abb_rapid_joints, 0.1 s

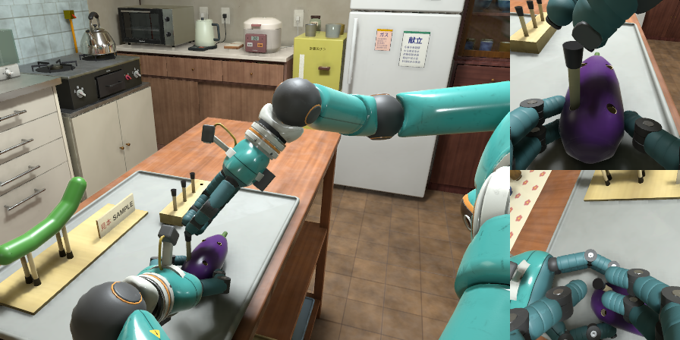R joints 109 7 -56 83 51 -70 149, 471 311 119, 30 63 -71, 64 -69 -35, 14, tips 0 -16 145, 12 17 147, -12 13 145. L joints 14 63 20 107 -61 65 -153, 462 317 37, 37 -81 -45, -91 -42 1, 45, tips 0 30 145, 12 -32 146, -12 -31 146. Torso joints 348. Base. Camera 72 643 450, 59 -69 -43, -76 -65 1
T_ROB_R: MoveAbsJ [108.6,6.9,-55.5,83.5,51.3,-69.6,148.7], vmax, fine, tool0;
T_ROB_R: g_MoveTo 13.6;
T_ROB_R: Set_thumb [0.0,-15.7,144.9];
T_ROB_R: Set_index [11.5,16.9,146.8];
T_ROB_R: Set_middle [-11.5,12.9,145.4];
T_ROB_L: MoveAbsJ [14.3,63.5,20.4,106.6,-61.2,65.1,-153.2], vmax, fine, tool0;
T_ROB_L: g_MoveTo 45.0;
T_ROB_L: Set_thumb [0.0,30.4,144.7];
T_ROB_L: Set_index [11.5,-32.0,146.3];
T_ROB_L: Set_middle [-11.5,-31.3,146.3];
Set_torso [348.4];
Set_base [0.0,0.0,0.0];

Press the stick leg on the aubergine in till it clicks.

T_ROB_R: MoveAbsJ [108.7,6.9,-55.5,83.5,51.3,-69.7,148.7], vmax, fine, tool0;
T_ROB_R: g_MoveTo 16.5;
T_ROB_R: Set_thumb [0.0,-17.4,145.9];
T_ROB_R: Set_index [11.5,17.3,146.7];
T_ROB_R: Set_middle [-11.5,15.4,146.2];
T_ROB_L: g_MoveTo 30.4;
T_ROB_L: Set_thumb [0.0,-2.9,131.0];
T_ROB_L: Set_index [11.5,-4.1,138.4];
T_ROB_L: Set_middle [-11.5,-4.3,138.3];
Set_base [0.1,-0.1,0.0];
